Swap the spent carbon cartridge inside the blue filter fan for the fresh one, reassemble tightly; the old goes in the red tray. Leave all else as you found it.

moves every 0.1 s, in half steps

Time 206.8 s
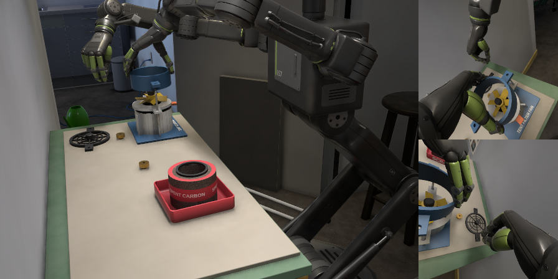C522 R411585579496600495469494405000t515542624i524551625m506550625r490541560l478541555e478557645 L450579563502600503599499484096t515517620i521389621m504390624r488394622l472397603e513527491

L503498499
hold
L501500498497498501500
L499502497496496502500
L499506497496498502500
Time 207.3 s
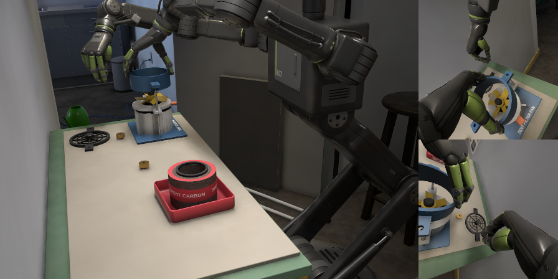C522 R411585579496600495469494405000t515542624i524551625m506550625r490541560l478541555e478557645 L450580563501600501599499486096t515517620i521389621m504390624r488394622l472397603e513527492

L501512498497498501500
L501524498
L504534498
L504540498
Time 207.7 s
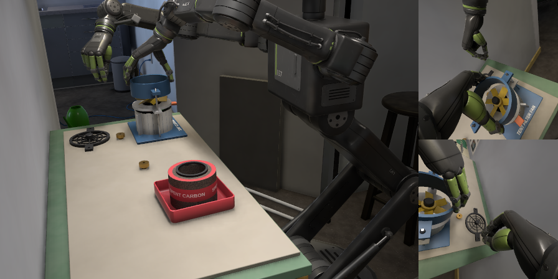C522 R411585579496600495469494405000t515542624i524551625m506550625r490541560l478541555e478557645 L450586563501600500599499486096t515517620i521389621m504390624r488394622l472397603e512529492

L504542498
L503534499
L503522499
L503510499
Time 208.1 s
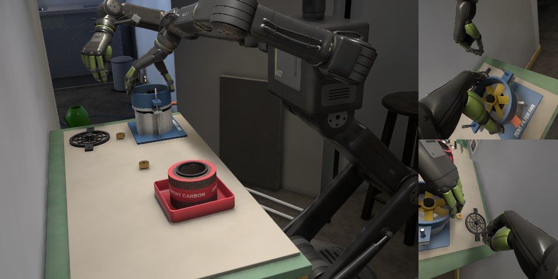C522 R411585579496600495469494405000t515542624i524551625m506550625r490541560l478541555e478557645 L450593563500600500599500486096t515517620i521389621m504390624r488394622l472397603e511533492

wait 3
Lt498493501i499507502m501506501r500503501
Lt500499500i500501500m500501500r500501500
Lt500502499i500498499m500498499r500498499l500498499
Lt500504498i500496498m500496498r500496498l500496497
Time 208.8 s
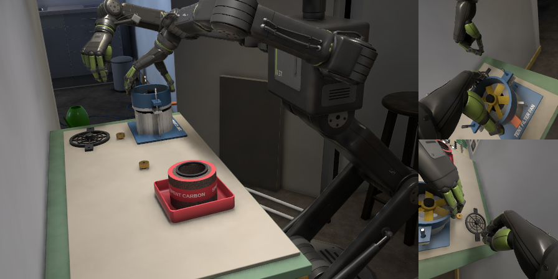C522 R411585579496600495469494405000t515542624i524551625m506550625r490541560l478541555e478557645 L450593563500600500599500486096t515519619i522388620m504388623r488393621l472396602e510533492

Lt499506497i500491494m500490493r500486491l500490493
Lt498510494i500491493m500490492r500489493l500489492
Lt501506496i500495496r500491493l500491493
Lt500502497m500498498r500496497l500495495
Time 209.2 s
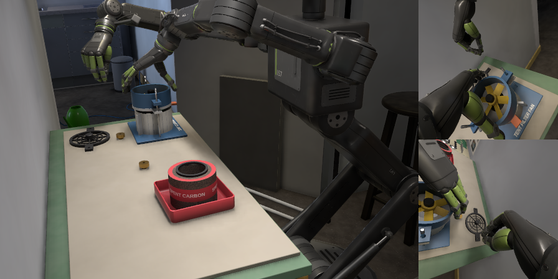C522 R411585579496600495469494405000t515542624i524551625m506550625r490541560l478541555e478557645 L450593563501600500599499486096t514528614i522379614m504378615r488380613l472384594e510533492

Lt501500499
hold
hold
L503496499l499497497
L503490499
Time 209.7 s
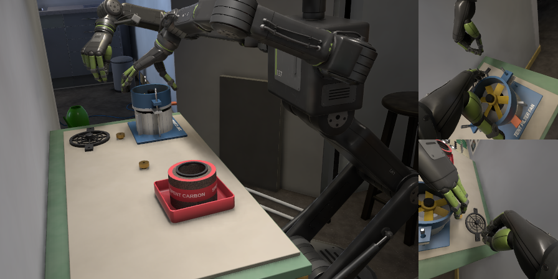C522 R411585579496600495469494405000t515542624i524551625m506550625r490541560l478541555e478557645 L450593563501600500599499486096t515528614i522379614m504378615r488378612l472384594e510533492

L504478498
R501504491500504500500 L503466495
R496514479502510501500 L504458493500504500500
R492532463503516499500t500501499i500499500m500500499r500500501 L505462480500510500500
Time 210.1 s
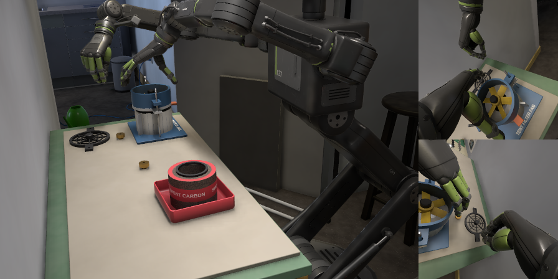C522 R410586577496600495466494406000t515542624i524551625m506550625r490541560l478541555e477558644 L450587562501600500599499485096t515528614i522379614m504378615r488378612l472384593e512531491

R486548445503524499500t500493500i501507501m500508501r500500502l500500502 L505472452500516500500
R481560430503530499500t500484501i500515501m500517501r500498503 L508482428502524501500
R480564423504532498500t500482501i500518500m500519501r500498504 L510494408502528501500
R479566425502534497500t500487500r500499503l500500502 L512502398500532500500e531528404
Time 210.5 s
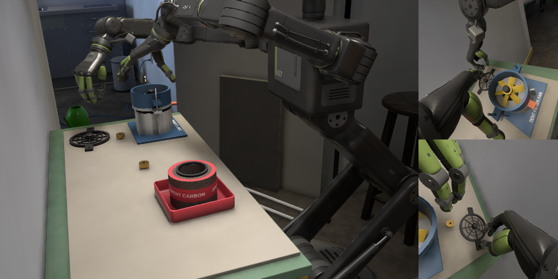C522 R406599564498600498448497415021t515529625i524565626m506566626r490539564l478541556e474561636 L451584549500600500595500469096t515528614i522379614m504378615r488378612l472384593e516533476

R481564430501532498500 L512504398500534500500e537530410
R483552441500528500500r500501501 L511506402500532500500
R488538458500520500500i500501500r500501501l501499502 L510508404499530502500
R492520474502514501500 L509508417499526502500
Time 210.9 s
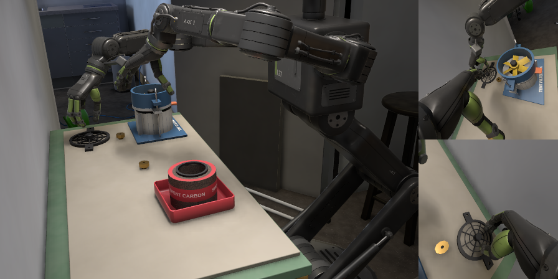C522 R402611551499600499432499427033t515523624i524571626m506571626r490540566l478540559e471564624 L453585527500600500585500447096t515528614i522379614m504378615r488378612l472384593e524541457

R500508488l500499501 L507506441500520500500
L504502465500514500500
L504500486
hold
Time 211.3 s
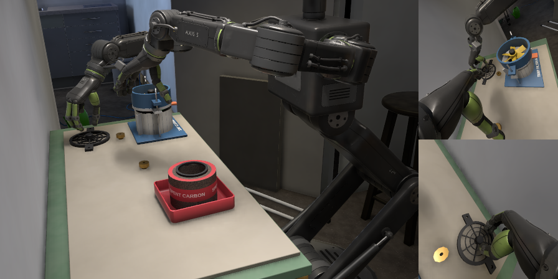C522 R401612550499600500430499429033t515523624i524571626m506571626r490540566l478539560e471564623 L454586518500600500579500438096t515528614i522379614m504378615r488378612l472384593e528545452

Rl501500500
hold
R503506499500498500500
R503522499499496497500
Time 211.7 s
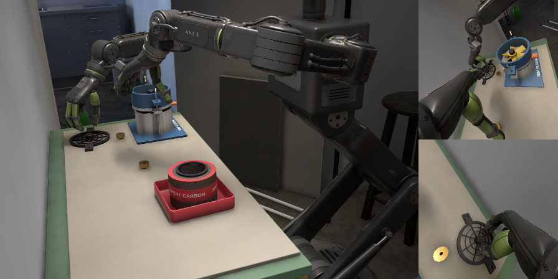C522 R401612550499600500430499429033t515523624i524571626m506571626r490540566l479539560e471565623 L454587518500600500579500439096t515528614i522379614m504378615r488378612l472384593e528545452

R505532499499496497500t500504500i500494499m500494499
R504530500e499512495
R503520499t500504500i500495500m500494500e499502495
R502508501t500504500i500496500m500495500e499504495
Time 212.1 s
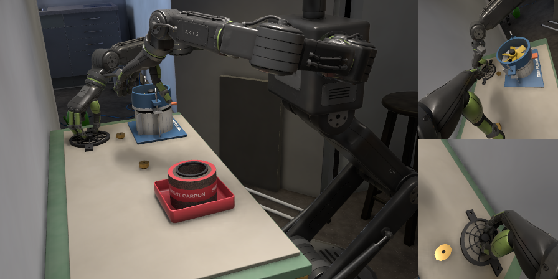C522 R401619550500600500431500427024t515526624i524565625m506565625r490540566l479539560e471567622 L454586518500600500579500439096t515528614i522379614m504378615r488378612l472384593e528545452

Ri500496500m500495500 L503498499
Rt500504500i500495500m500495500
Rt500504500m500495500
R503498499t499500500i499500500m500499500
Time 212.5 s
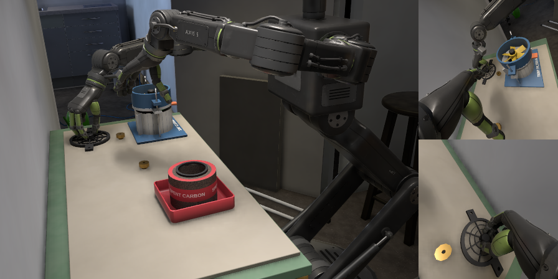C522 R401619550500600499431500427017t515528625i524561625m506560626r490540566l479539560e471567622 L454586518500600500579500439096t515528614i522379614m504378615r488378612l472384593e528545452

R503492499t500508498i499498499m500497498r500500499l500500499
R503482499t501516495i499494498m500493496r500500497l500500497
R502468501t501516495i499493498
R502460501i499493498m499492497r500500497l501500497
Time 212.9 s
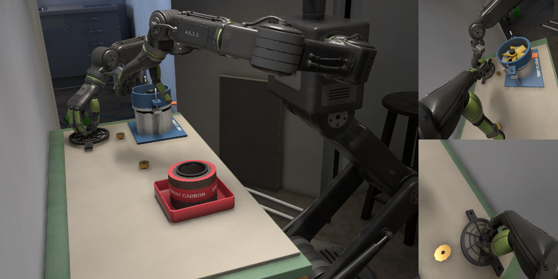C522 R401616550500600499431500427015t515530624i524561625m507560625r490540564l479539557e471566622 L454587518500600500579500439096t515528614i522379614m504378615r488378612l472384593e528545452

R503466499t501514496r500500497
R503480499r500500497l501501498
Ri499492498r500500497l500500498
hold
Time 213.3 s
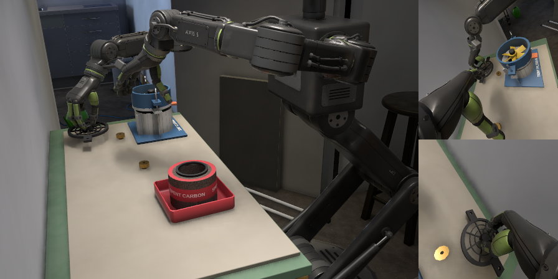C522 R401612550500600499431500427015t515530624i524561625m505560625r490540560l479540554e471564622 L454586518500600500579500439096t515528614i522379614m504378615r488378612l472384593e528545452

Rr500501497l500500498
hold
Lt500497503i500504504m500502502r499507502l499498498
Rt501515496r499501499l500501499 Lt501492506i501509507m501507505r499538505l501516510
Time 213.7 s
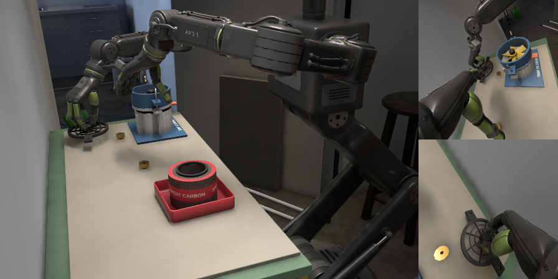C522 R401612550500600499431500427014t515530624i524560626m505559625r491541558l479540552e471564622 L454586518500600500579500439096t515528614i522379615m504378616r488380612l472384593e528545452

Lt500487508i502514509m502512508r501572483l504554510
Lt501488506i502512506m502513507r502567459l507572483
Ri498492497r500501499l500501499 Lt501492504m501509505r502537457l505554455
Lt500496501l503520461
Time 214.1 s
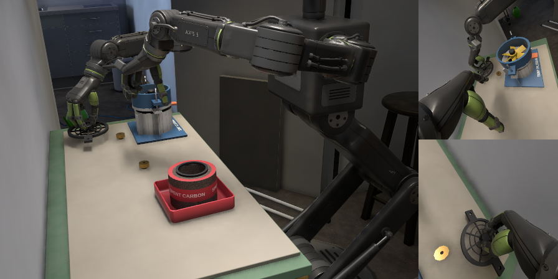C522 R401612550500600499431500427014t515530624i524560625m505559625r490542557l478541552e471564622 L454587518500600500579500439096t516514622i523396625m506392624r489458578l478459580e528545452

Lt499498501r501502492
hold
R503488499 L502504497500498500500t500487502i500508500m500511500r500500495l500499496
R504468500500498500500 L501516487498496499500t500486501i500509500m500512500
